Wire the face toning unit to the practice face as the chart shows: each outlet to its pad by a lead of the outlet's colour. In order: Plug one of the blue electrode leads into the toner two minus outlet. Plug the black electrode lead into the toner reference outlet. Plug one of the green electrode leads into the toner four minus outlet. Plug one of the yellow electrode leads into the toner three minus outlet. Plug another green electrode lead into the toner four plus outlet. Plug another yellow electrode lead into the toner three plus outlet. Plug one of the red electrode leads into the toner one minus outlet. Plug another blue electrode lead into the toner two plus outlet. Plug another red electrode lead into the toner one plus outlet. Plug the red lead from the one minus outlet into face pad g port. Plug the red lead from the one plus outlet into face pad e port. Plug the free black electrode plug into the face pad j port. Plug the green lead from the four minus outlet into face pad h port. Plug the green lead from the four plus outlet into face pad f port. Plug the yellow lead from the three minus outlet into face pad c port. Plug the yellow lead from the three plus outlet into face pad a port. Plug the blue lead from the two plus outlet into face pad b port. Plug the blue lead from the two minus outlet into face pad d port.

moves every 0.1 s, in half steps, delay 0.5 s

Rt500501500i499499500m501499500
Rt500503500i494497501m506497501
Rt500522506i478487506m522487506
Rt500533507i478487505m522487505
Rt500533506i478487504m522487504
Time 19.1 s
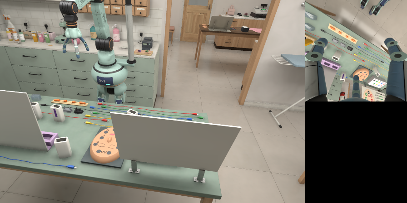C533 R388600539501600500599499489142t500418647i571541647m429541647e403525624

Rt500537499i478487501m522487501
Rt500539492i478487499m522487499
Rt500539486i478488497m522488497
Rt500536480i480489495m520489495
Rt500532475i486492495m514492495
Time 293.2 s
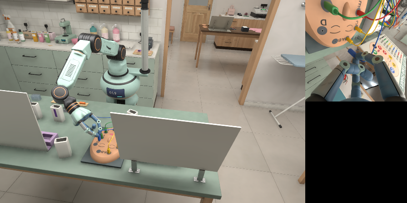C533 R443656412571558461552419474014t500528603i507503644m492504644e418578511

hold
hold
hold
hold
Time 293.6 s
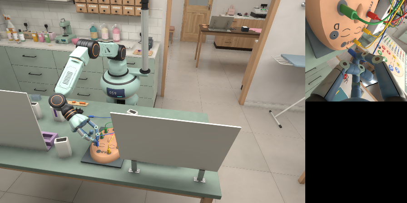C533 R441663412573556460549417474014t500528603i507503644m492504644e416584509

R504506491505500497500
R508514483507498493500
R509518484505498495500
R507514487502500498500
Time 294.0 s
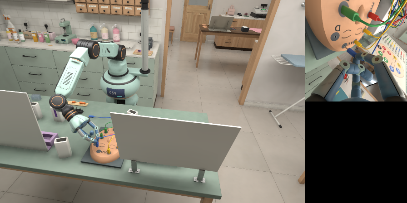C533 R441664412572556460549417474012t500528603i506503644m494504644e416585509

R504508493
R500506498
R495504503
R493504507
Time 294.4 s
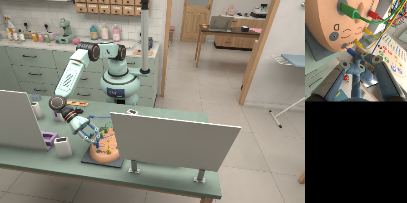C533 R442665410574555462548417472012t500528602i506503644m494504644e416589508

hold
R497502504
hold
hold
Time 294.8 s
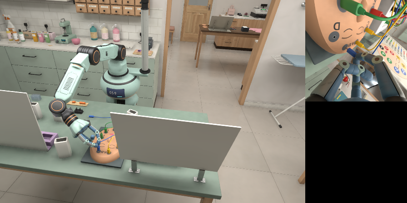C533 R443667408575555462547417471012t500528603i506504644m494504644e416593507

R498508500
R498514500
R498520502
R495524505i492496495
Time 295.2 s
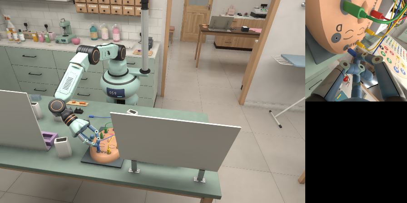C533 R442668409575555462547417471013t500528603i506504644m494505644e415592507

R495524505i492495495m507495495
R497524505i492493495m507493495
R502520498t500500499
R508514491t500500498i492491494m508490494
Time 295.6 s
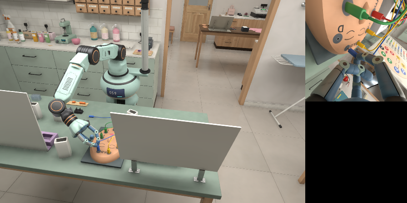C533 R441669409575555462547416471014t500528602i506506644m494507644e415593507

R510498492
R507486497
R504488499i492496495m508496495
Rt500500501i492500496m508499496
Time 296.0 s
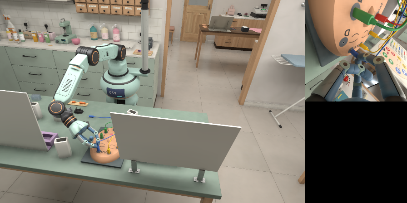C533 R440671410575554462547416472019t500528603i507509645m493511645e414594507

Rt500500502i492502497m508501497
hold
Ri509505501m491505501
Ri510504499m490504499
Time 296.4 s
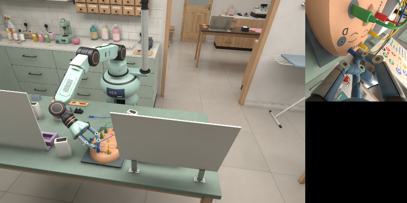C533 R441671409575555462547416471013t500528601i507503644m493503643e415594507

Rt500500499i510503499m490503499
Rt500500498i508504501m492504501
Ri502503503m498503503
Ri499502504m500502504
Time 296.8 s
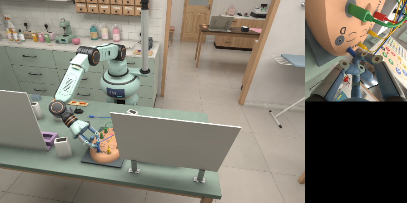C533 R442670409574555462547417471012t500528602i507503644m494503643e415593507

Rt500500501m502500503
hold
hold
Rt500500501m501500500
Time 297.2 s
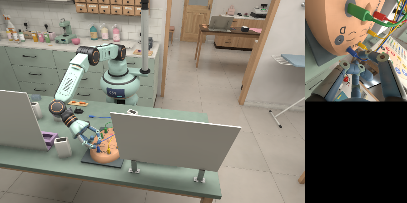C533 R442670409574555462547417471026t500528602i516506643m484507643e415593507

hold
hold
R485484511501500504500
R472468525502498509500
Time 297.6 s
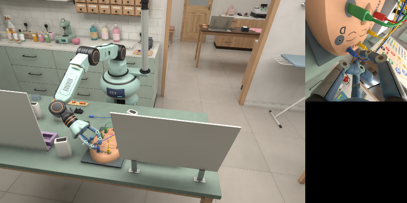C533 R442670409574555462547417471026t500528602i515508647m484509647e415593507

R465456544506494522500
R467456561511492537500
R473456572513490548500
R479466581516488552500
R484476587515488554500
R488484587515488554500
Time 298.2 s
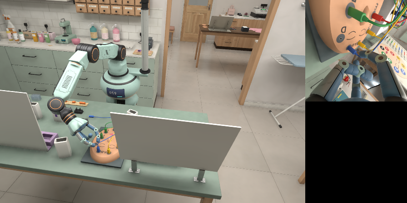C533 R438666412573558463550418471026t500528602i515508647m485509647e414588508

R492492588516488552500
R494500589517488555500
R496508587515490554500
R496514589515490554500
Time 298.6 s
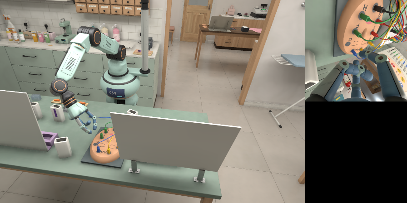C533 R432659427553580473574440469026t500528603i515509647m485509647e419566518

R496518589515490554500
R497524585515488554500
R497532583515488554500
R496538579515490554500
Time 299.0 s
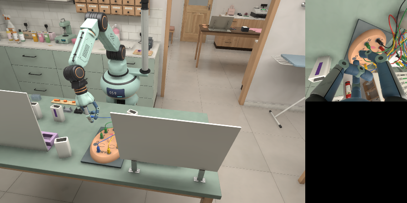C533 R429657447521597486593476472026t500528603i515509647m485509647e428550529

R495548575515490554500
R494556568514490552500
R492554551510492541500
R491548533507494528500
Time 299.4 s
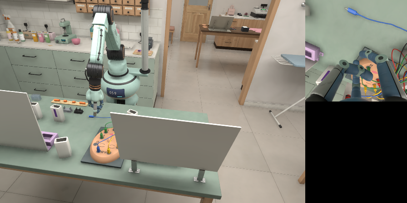C533 R427661466483598496596516479026t500528602i515509647m485509647e437543535

R492538521505496515500
R494524509
R495514503
R496510501
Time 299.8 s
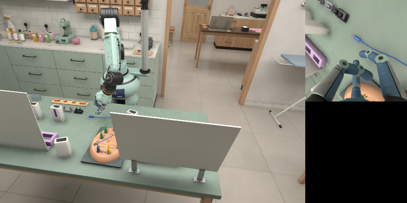C533 R425671483447585503584553490026t500528603i515509647m485509647e447547531

hold
R500502500
hold
hold
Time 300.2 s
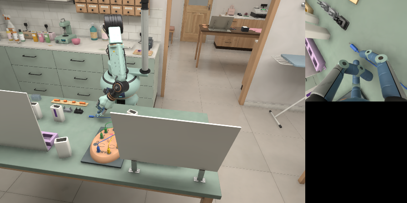C533 R423679488436577504577564495026t500528602i515509647m485509647e451554525

R486512497500502502500
R472526496500504502500
R474528499500504500500
R482520500
R489512502
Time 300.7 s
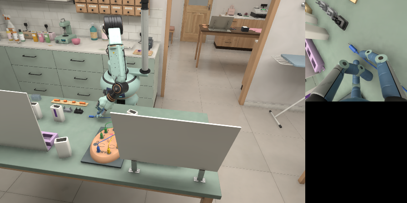C533 R422680488436577505577564495026t500528602i515509647m485509647e451555525

Ri501502501
Ri502505502m498505502
Ri503508503m498507503
Ri491500500m509499500
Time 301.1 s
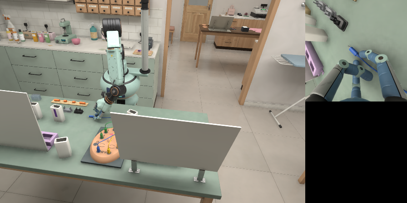C533 R418684488436577506576564493026t500528602i515509647m485509647e449558522

Ri482493491m518493491
hold
Ri489497493m511497493
Ri491500496m509500496
hold
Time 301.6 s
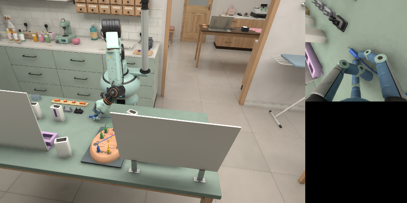C533 R417685488436577506576564493023t500528603i514506646m486506646e448558521

hold
hold
Rt500500499
Rt500500498m508500496
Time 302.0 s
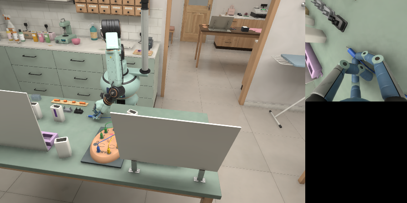C533 R416686488436577506576564493013t500528602i508502643m492502643e448559521

hold
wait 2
R510472500500500498500
R522444502499500494500
R538418512498502489500
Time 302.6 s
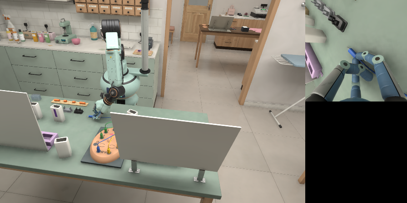C533 R417686488436577506576564493014t500528601i508503644m492503644e448559521

R551404521497502483500
R564400527496502479500
R571402533496502479500
R580404537496504479500
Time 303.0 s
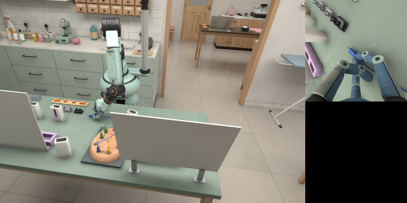C533 R418682488437577506577563493014t500528601i508503644m492503644e448557522

R584408540499504477500
R587414536499502477500
R591418535497502477500
R596422532497504477500
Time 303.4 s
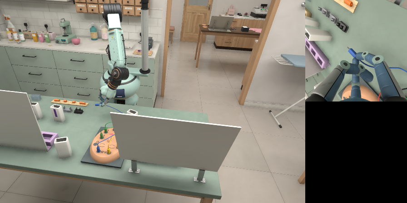C533 R430661492447585503584553490014t500528601i508503644m492503644e448541539

R598424528497504477500
R602426521497502477500
R605428513497502475500
R608432502499504475500
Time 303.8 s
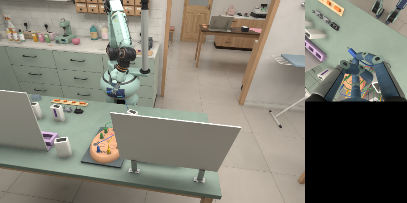C533 R449642500462592501592538487014t500528601i508503644m492503644e446529559

R609432488499504475500
R604436468497502477500
R599436453495502476500
R591438435495502476500
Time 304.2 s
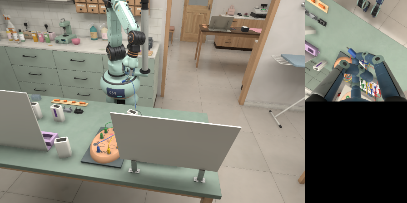C533 R471625506478597498596522485014t500528601i507504644m492503644e444525572

R578442418495502476500
R559448402497502477500
R539452388495502474500
R513460378495502474500
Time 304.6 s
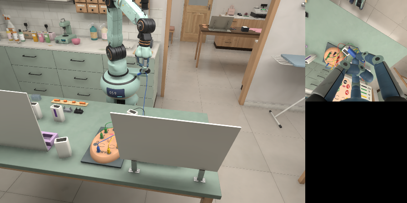C533 R495611501494600495598505482014t500528601i507504644m492503644e446525572

R489468375495502476500
R464484378492504478500
R444498384493504476500
R424514395493502476500
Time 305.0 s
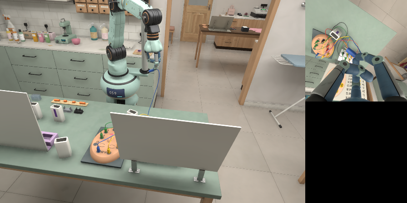C533 R510598483511599493597488481012t500528601i506504643m493503643e453529561

R411528406495502476500
R404544421495502476500
R401556437494504478500
R398568449494504478500
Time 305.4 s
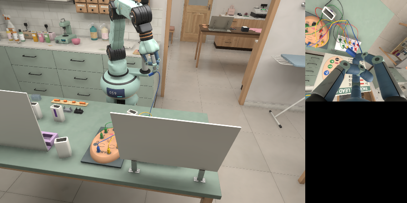C533 R507593457527596489593471480012t500528601i506504643m493503643e456537546

R400576459494502478500
R402584468494502478500
R408588473494502478500
R409594477495502476500
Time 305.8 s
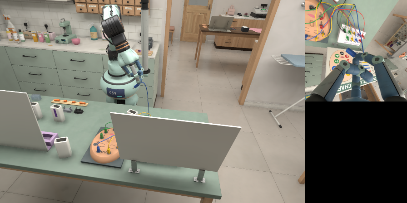C533 R488600438543589485587454480012t500528601i506504643m493503643e448544534

R410596480495504476500
R415598485494504478500
R419602486494502478500
R423606486494502478500
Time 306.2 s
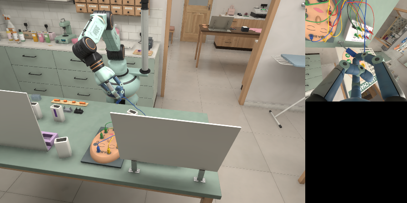C533 R469614430555581481579442480012t500528601i506504643m493503643e436550528

R431606488496502479500
R451588492497502483500
R468570496498502489500
R482548498497502495500
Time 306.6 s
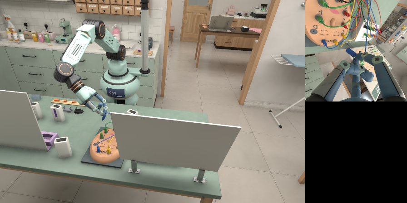C533 R448637426569568476566427482012t500528601i506504643m493503643e424560521

R492530498
R498520500
R500514500
R500506500
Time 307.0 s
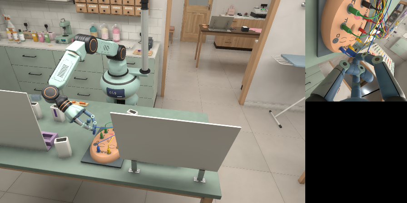C533 R435657423578557474555418483012t500528601i506504643m493503643e413578513

hold
hold
R510502492502500498500
R519506488503500496500
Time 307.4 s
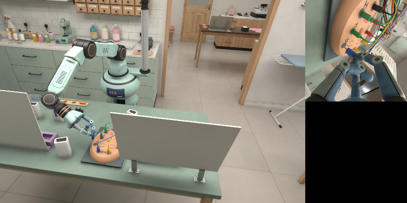C533 R433664423578556473554417484012t500528601i506504643m493503643e410585511

R519510488
R511510488
R506510489
R506512491
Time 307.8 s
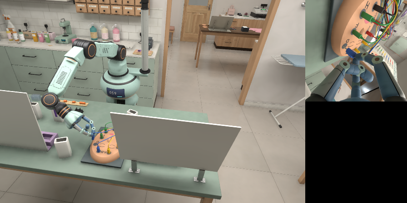C533 R434664423578556473554417483012t500528601i506504643m493503643e410585511

R506508493
R502506498
R495504503
R489502506
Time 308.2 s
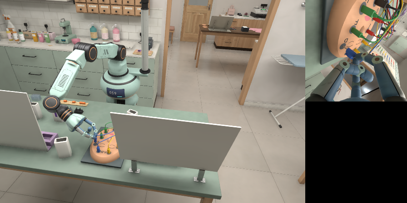C533 R437666420579555474552417483012t500528601i506504643m493503643e411589509

R487502505
R489504506
R493504505
hold
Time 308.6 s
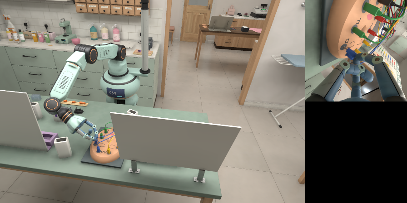C533 R438668419579555473552417483013t500528601i505505643m493504644e412591508

Rt500500502
hold
Rt500501500
R498508500t500500498
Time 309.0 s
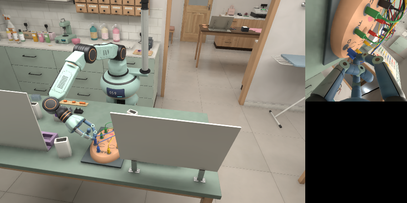C533 R436668420579555473552416483013t500528601i505505644m493505644e411591509

R496514501t500500499
R493520503
R493524503
R493524505
R495524505
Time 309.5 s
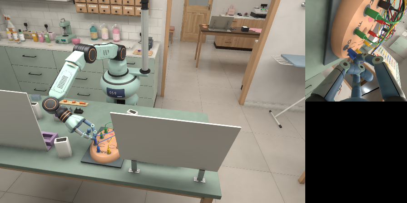C533 R435668420579555473552416483014t500528602i505505644m493505644e410591509

R502520498
R508514491
R510498492
R509486498
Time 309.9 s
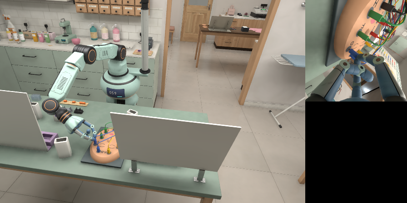C533 R434670421579555473552416483017t500528601i506509644m492509645e410592509

R504486499t500500499i491497496m507497496
Ri493501497m507501497
Rm507503498
Rt500500501
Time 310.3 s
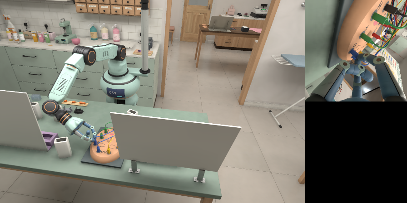C533 R434672421579554473552416483018t500528601i507509645m492509645e409594508

Rt500500502i509505501m490505501
R502500500i509505499m490504499
Ri510503499m489502499
Ri508503501m493503501
